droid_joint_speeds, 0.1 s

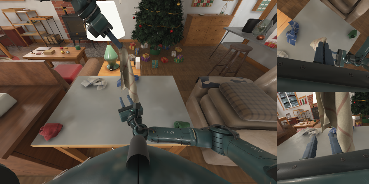R joints 41 18 -88 103 -49 -62 -89, 474 73 905, 92 39 -2, 39 -92 1, 32. L joints 134 30 -127 85 -35 53 -30, 546 82 1161, 25 -51 -82, -90 -43 0, 2. Torso joints 389. Base. Head 0 45. Camera 111 0 1319, 71 0 -71, 0 -100 0

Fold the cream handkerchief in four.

[0.07, -0.18, 0.04, -0.26, 0.04, 0.01, 0.07, 0.71, 0.00, 0.00, 0.00, -0.01, 0.00, 0.01, 0.00, 0.97, -0.003, 0.000, 0.000, 0.00, 0.00, 0.00]
